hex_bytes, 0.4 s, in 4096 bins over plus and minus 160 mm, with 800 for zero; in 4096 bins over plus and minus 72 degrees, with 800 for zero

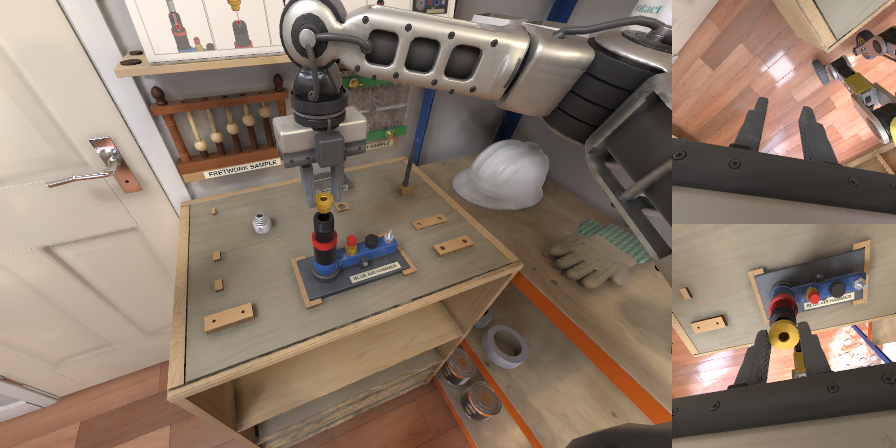R -20 253 326, 0 100 0, 94 0 35, 31. L -363 231 111, 0 100 0, 85 0 -53, 35. Base. Head -13 44. Camera 470, 0 69 72, 100 0 0

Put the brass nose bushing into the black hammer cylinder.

7F47EE81F800800800CAD800800800800800800AE7800800800800800
